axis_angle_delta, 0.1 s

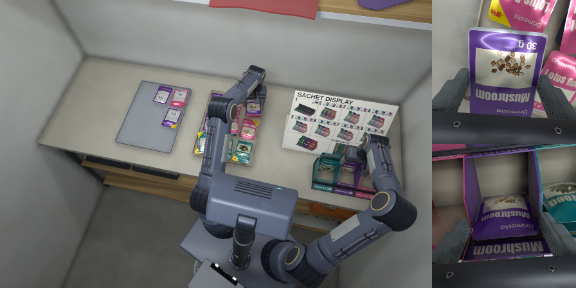R 565 -196 118, 7 3 -100, -37 93 0, 82. L 619 336 80, 1 -1 -100, -55 84 -2, 79. Base. Camera -139 -43 1305, 34 30 -89, 57 -82 -5

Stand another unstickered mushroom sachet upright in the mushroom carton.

right position: 0.0 0.0 2.0; rotation: 0.40 -0.91 0.03 0.1
left position: -2.7 -3.2 3.4; rotation: -0.18 -0.10 -0.98 12.3; gripper: 7.4
base: 0.0 0.0 0.0
